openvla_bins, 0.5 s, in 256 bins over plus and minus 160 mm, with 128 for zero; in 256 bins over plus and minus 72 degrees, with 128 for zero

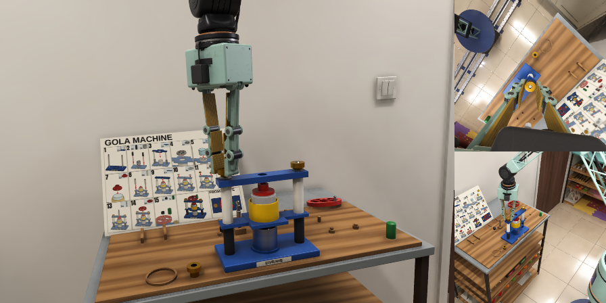R -7 25 730, 6 98 18, -70 -9 71, 30. Base. Camera 1270, -6 -98 -18

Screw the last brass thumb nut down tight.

128 128 128 132 204 142 31 128 128 128
